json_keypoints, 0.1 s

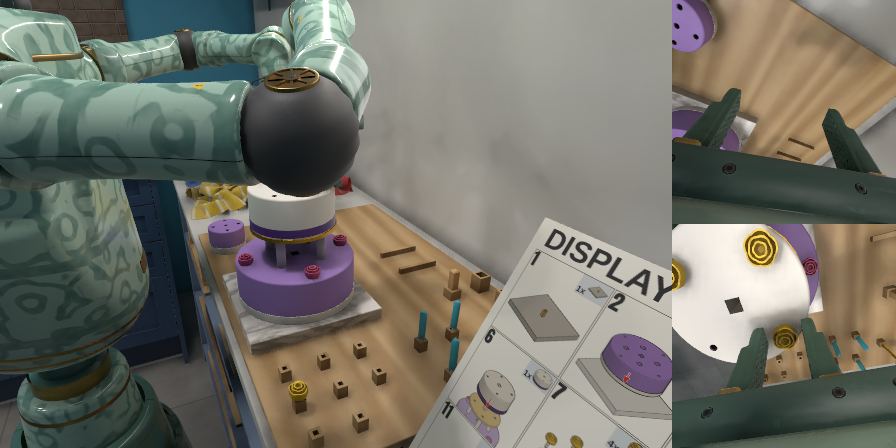R 429 -136 232, 0 0 -100, 100 10 0, 34. L 452 195 193, 5 -18 -98, 94 34 -1, 80. Base. Camera 256 -721 431, 29 87 -40, 95 -32 -1
{"right": {"points": [429.6, -136.5, 351.9, 402.4, -138.6, 232.0, 455.6, -133.5, 231.8]}, "left": {"points": [445.3, 215.8, 310.5, 498.8, 211.5, 192.0, 404.3, 177.6, 193.1]}, "base": [0.0, 0.0, 0.000]}

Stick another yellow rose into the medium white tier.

{"right": {"points": [430.0, -137.5, 356.5, 402.8, -139.5, 236.6, 456.1, -134.4, 236.3]}, "left": {"points": [445.3, 215.8, 310.7, 498.7, 211.4, 192.2, 404.3, 177.6, 193.3]}, "base": [-0.1, 0.0, 0.000]}
